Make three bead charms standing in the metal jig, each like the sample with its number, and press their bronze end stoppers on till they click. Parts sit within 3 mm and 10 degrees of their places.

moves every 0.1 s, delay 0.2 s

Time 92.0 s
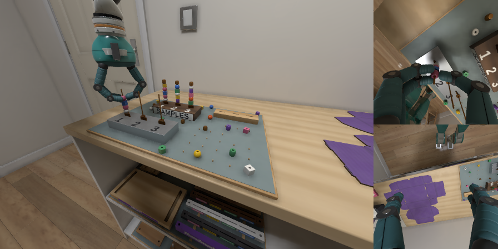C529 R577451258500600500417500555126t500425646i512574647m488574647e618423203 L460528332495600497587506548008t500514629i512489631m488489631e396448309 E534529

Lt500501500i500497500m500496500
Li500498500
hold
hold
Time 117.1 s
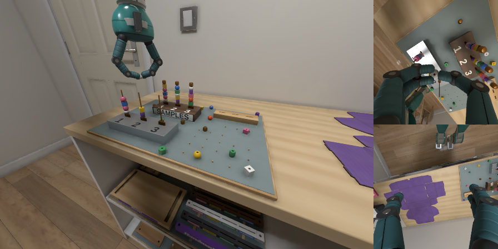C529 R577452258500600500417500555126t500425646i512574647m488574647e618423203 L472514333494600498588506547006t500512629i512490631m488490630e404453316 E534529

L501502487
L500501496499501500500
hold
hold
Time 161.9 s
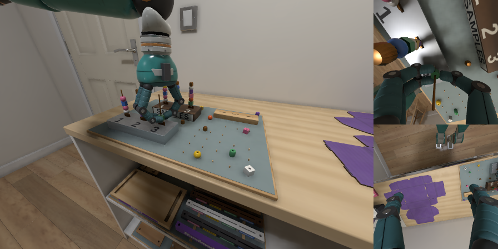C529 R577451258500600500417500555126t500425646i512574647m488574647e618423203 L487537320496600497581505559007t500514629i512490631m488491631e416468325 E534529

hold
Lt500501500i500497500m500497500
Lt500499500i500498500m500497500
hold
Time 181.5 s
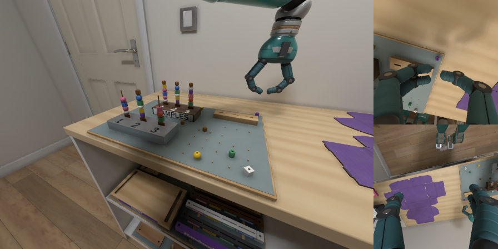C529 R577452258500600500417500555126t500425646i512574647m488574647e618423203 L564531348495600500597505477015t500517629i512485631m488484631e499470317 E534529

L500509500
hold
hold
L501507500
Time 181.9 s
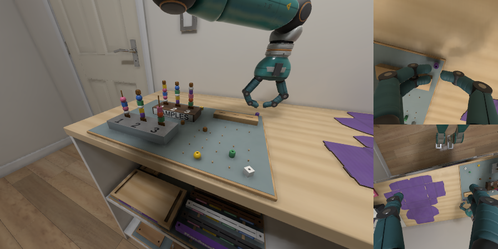C529 R577452258500600500417500555126t500425646i512574647m488574647e618423202 L564538348495600501597505477015t500517629i512485631m488484631e499474316 E534529

L502515500
L501519499
L500519499
L500514500
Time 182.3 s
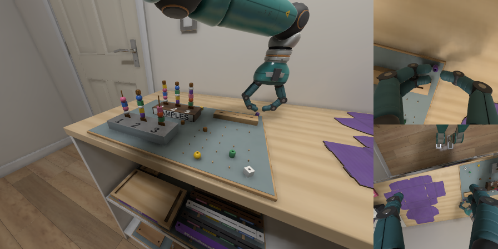C529 R577452258500600500417500555126t500425646i512574647m488574647e618423202 L565543348495600501597505477015t500517629i512485631m488484631e501476315 E534529

L500508501
L500504500
hold
L500502500500500501500
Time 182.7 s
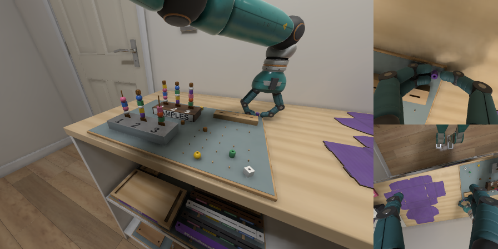C529 R577452258500600500417500555126t500425646i512574647m488574647e618423202 L565547348496600501597505477015t500516629i512485631m488484631e502478314 E534529

Lt500495501i500505500m500505500
hold
Li500505500m500505500
Lt500497501i500505500m500505500
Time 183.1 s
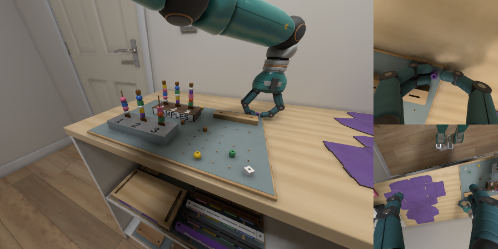C529 R577452258500600500417500555126t500425646i512574647m488574647e618423202 L565547348495600501597505477009t500513629i512488631m488487631e503478313 E534529

Lt500497500i500505500m500505500
Lt500499500i500505500m500505500
Lt500501499i500501499m500501499
L498503500t500500499m500501499
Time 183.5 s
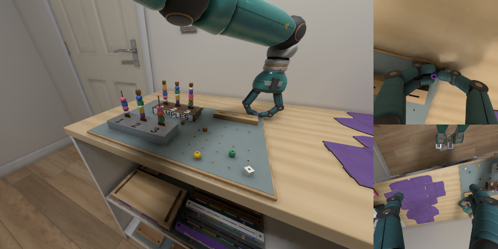C529 R577452258500600500417500555126t500425646i512574647m488574647e618423203 L565547348495600501597505477003t500511629i512492631m488492631e502478313 E534529

hold
Lt500498500i500501500
hold
hold
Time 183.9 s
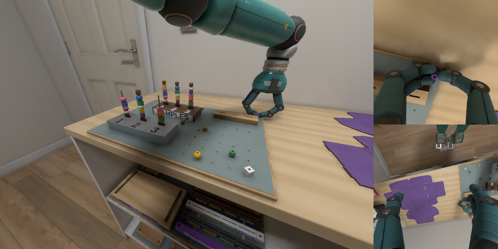C529 R577452258500600500417500555126t500425646i512574647m488574647e618423202 L565547348495600501597505477003t500512628i512492630m488492630e502478313 E534529

L499498500
L498492500
L494482499500498500500
L489476496500497500500
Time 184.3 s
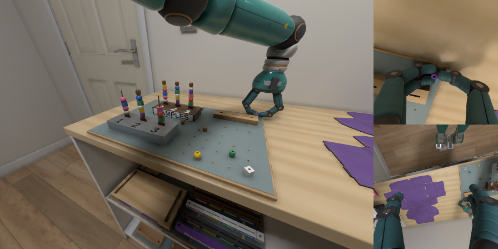C529 R577452258500600500417500555126t500425646i512574647m488574647e618423203 L564545348495600501597506477003t500512629i512492631m488492631e501477314 E534529

L477477492500495500500
L467481488499493500500
L459483486499492500500
L453483484499491500500
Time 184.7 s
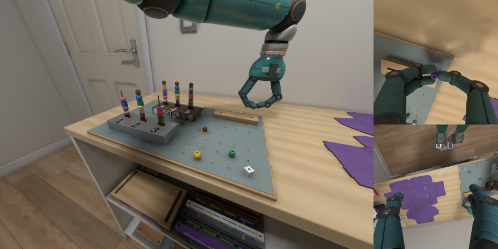C529 R577452258500600500417500555126t500425646i512574647m488574647e618423202 L555536345495600501599505485003t500512629i512492631m488492631e486473324 E534529

L448482482499490501500
L446483482499490501500
L447483482499490500500
L447483481499490501500
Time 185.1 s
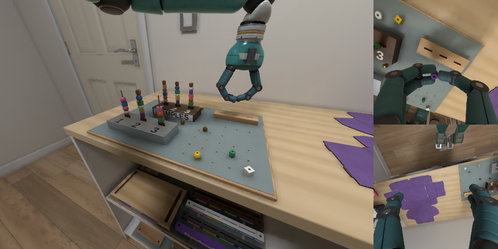C529 R577452258500600500417500555126t500425646i512574647m488574647e618423202 L533528337495600501600505499003t500512629i512492631m488492631e461469332 E534529

L447483481499490501500
L447483482499490501500
L447483482499490501500
L447483481499490500500
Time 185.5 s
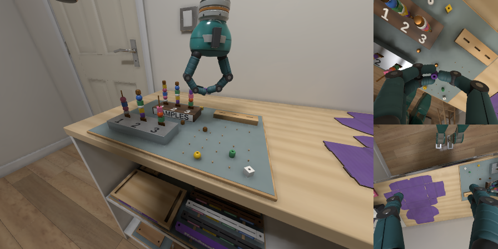C529 R577452258500600500417500555126t500425646i512574647m488574647e618423202 L509521328495600500599505514003t500512629i512492631m488492631e438464332 E534529

L452486483499491500500
L464492487499493501500
L477497492499495501500
L491499497
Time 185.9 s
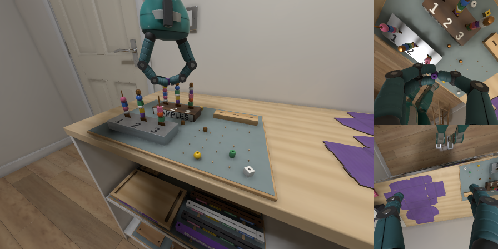C529 R577452258500600500417500555126t500425646i512574647m488574647e618423202 L489515320495600499596505527003t500512629i512492631m488492631e418456325 E534529

hold
hold
hold
L501506502
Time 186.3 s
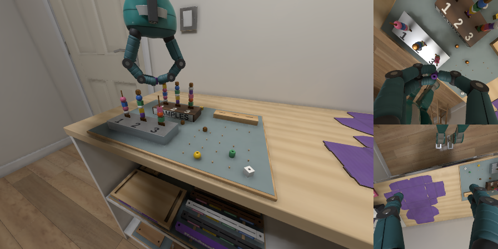C529 R577452258500600500417500555126t500425646i512574647m488574647e618423202 L487515320495600499596505529003t500512629i512492631m488492631e415455324 E534529

L502511503
L501512502
L500510501
L500508500
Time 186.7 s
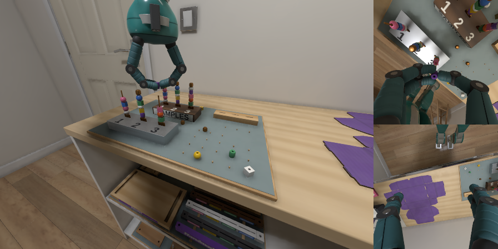C529 R577452258500600500417500555126t500425646i512574647m488574647e618423202 L487519320495600499596505529003t500512629i512492631m488492631e416457324 E534529

L500507500
L500506500
L500506500
L500512500
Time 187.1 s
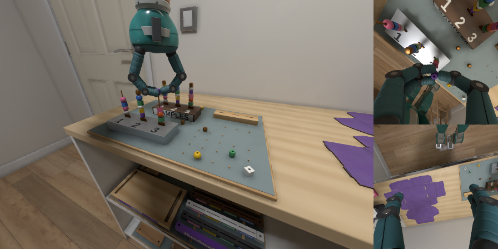C529 R577452258500600500417500555126t500425646i512574647m488574647e618423202 L487522320495600499596505529003t500512629i512492631m488492631e416459325 E534529

L500518500
L500514500
L500507501
Lt500501500i500499500m500499500
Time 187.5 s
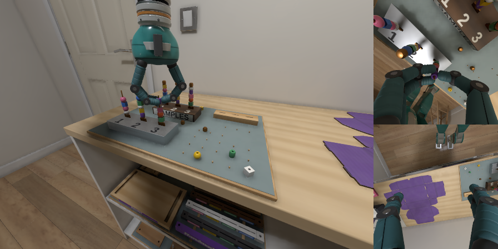C529 R577452258500600500417500555126t500425646i512574647m488574647e618423202 L487528320495600499596505529003t500512629i512492631m488492631e416461325 E534529

Lt500503500i500495500m500495500
Lt500505500i500493500m500493500
Li500493500m500493500
Li500494500m500495500
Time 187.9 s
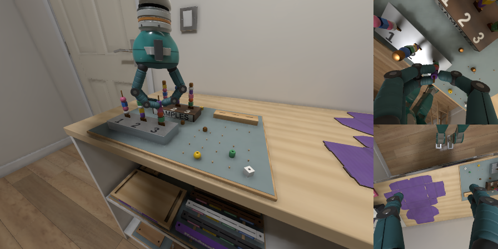C529 R577452258500600500417500555126t500425646i512574647m488574647e618423202 L487528320495600499596505529009t500514629i512489631m488488631e416462325 E534529

Li500497500
Li500499500m500499500
Lm500501500
Li500501500m500501500
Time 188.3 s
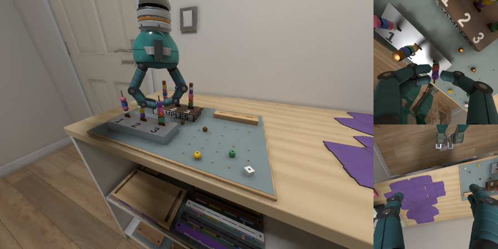C529 R577452258500600500417500555126t500425646i512574647m488574647e618423202 L487528320495600499596505529016t500517629i512484631m488484631e416462325 E534529

hold
hold
hold
hold
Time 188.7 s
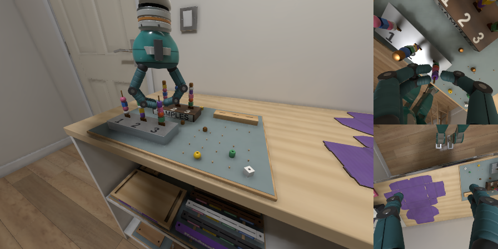C529 R577452258500600500417500555126t500425646i512574647m488574647e618423202 L487528321495600499596505529016t500517629i512484631m488484631e416462325 E534529

hold
L501486501500503500500e502492500
L502473504500507500500e501487500
L506470515500512500500e505488501
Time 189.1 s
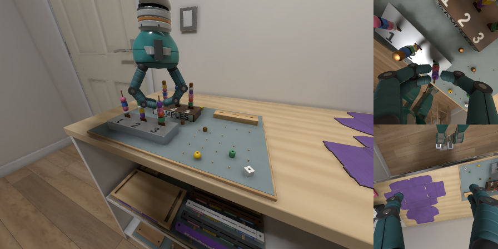C529 R577452258500600500417500555126t500425646i512574647m488574647e618423203 L488526321495600499596505527016t500517629i512485631m488484631e416460325 E534529

L512474528500517501500
L518484541500521500500
L522496549499524500500
L523499554500525500500
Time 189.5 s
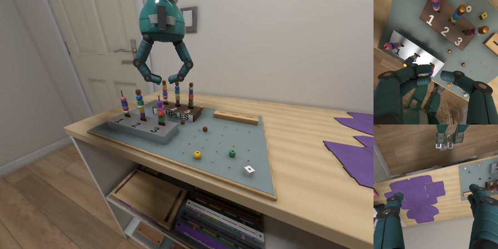C529 R577452258500600500417500555126t500425646i512574647m488574647e618423203 L492515332494600500600506503016t500517629i512485631m488484631e421458327 E534529

L522502553501524500500
L520509548502523500500
L518518542502522500500
L513533530502521500500
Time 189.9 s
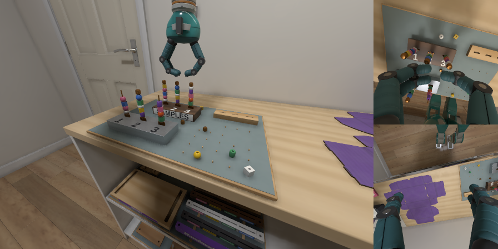C529 R577452258500600500417500555126t500425646i512574647m488574647e618423203 L502516355494600501594506467016t500517629i512485631m488484631e435462331 E534529

L507544517502518500500
L502544507501511500500
L500535502
L500519500
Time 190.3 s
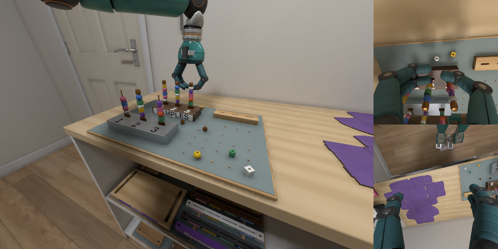C529 R577452258500600500417500555126t500425646i512574647m488574647e618423203 L505532364494600503583507444016t500517629i512485631m488484631e441470332 E534529

hold
L500500500
hold
L500502500
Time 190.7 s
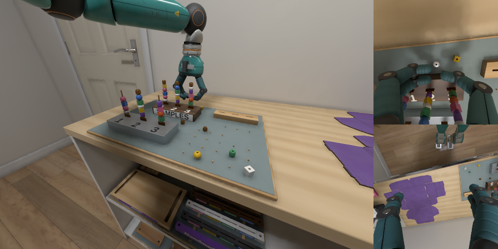C529 R577452258500600500417500555126t500425646i512574647m488574647e618423203 L505537364494600503583507444016t500517629i512485631m488484631e441472332 E534529

L501508500
L502515501
L501519501
L500519500
L500514500
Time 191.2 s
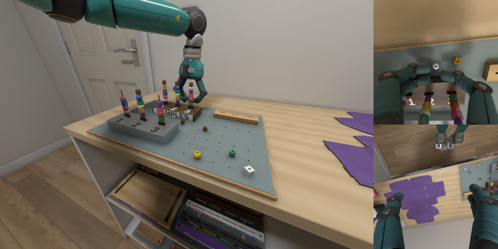C529 R577452258500600500417500555126t500425646i512574647m488574647e618423203 L506542365494600504583507444016t500517629i512485631m488484631e442475332 E534529

L500508500
hold
Lt500500501
L500501500t500497501i500504500m500504500
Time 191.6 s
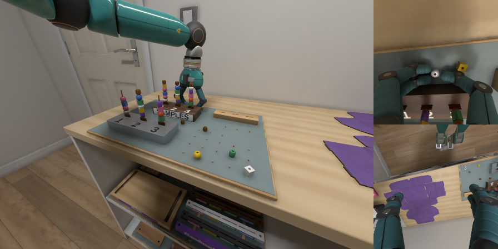C529 R577452258500600500417500555126t500425646i512574647m488574647e618423203 L506547364494600504583507444015t500517629i512485631m488484631e443477332 E534529

Lt500496501i500505500m500505500
Lt500496501i500505500m500505500
Lt500496500i500505500m500505500
Lt500497500i500505500m500505500
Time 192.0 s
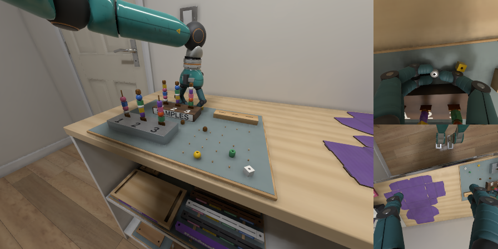C529 R577452258500600500417500555126t500425646i512574647m488574647e618423203 L506547364494600503583507444008t500513629i512489631m488489631e443477332 E534529

Lt500501500i500502500m500501500
Lt500500499i500500499m500501499
L499502500m500500499
hold
hold
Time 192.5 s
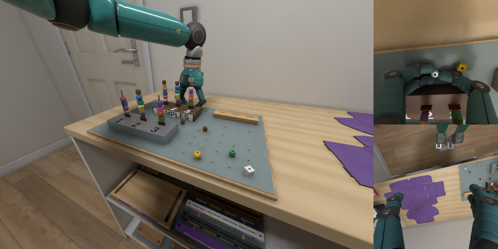C529 R577452258500600500417500555126t500425646i512574647m488574647e618423203 L506547364494600504583507444006t500513629i512491630m488491631e443477332 E534529

L499497500e499494501
L499490500
L500476501
L501463500t500499500i500501500m500501500
L501453499500497500500
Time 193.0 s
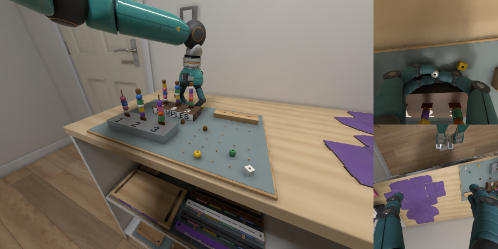C529 R577451258500600500417500555126t500425646i512574647m488574647e618423203 L506544364494600503583507444006t500513629i512490630m488490631e442473332 E534529

L499448497500493500500
L496451490500487500500
L491460480499481501500
L485475466499478501500
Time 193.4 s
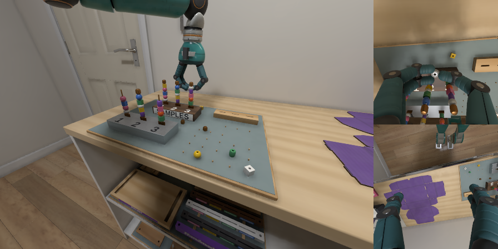C529 R577451258500600500417500555126t500425646i512574647m488574647e618423203 L505523363494600504587507451006t500513629i512490631m488490631e439464332 E534529

L480488455499476500500
L478495450499475500500
L477499449499475501500
L477501448499474501500
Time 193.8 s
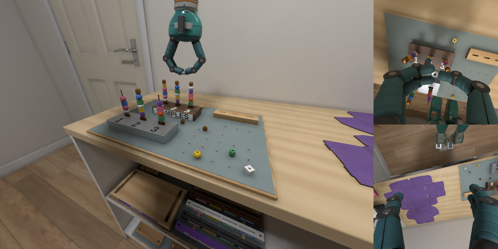C529 R577451258500600500417500555126t500425646i512574647m488574647e618423203 L498513347494600502598507483006t500513629i512490631m488491631e428459329 E534529

L478502449499475500500e475489489
L483504460499480500500e481490491
L489505473498487500500
L495504486498493500500
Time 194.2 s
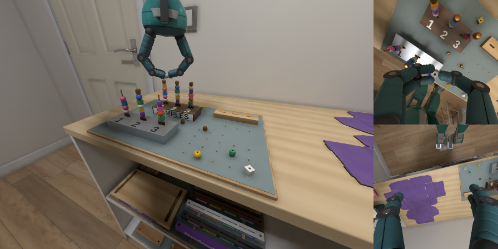C529 R577451258500600500417500555126t500425646i512574647m488574647e618422203 L489513325493600500598506520006t500513629i512490631m488491631e417455325 E534529

hold
L500501500
hold
hold
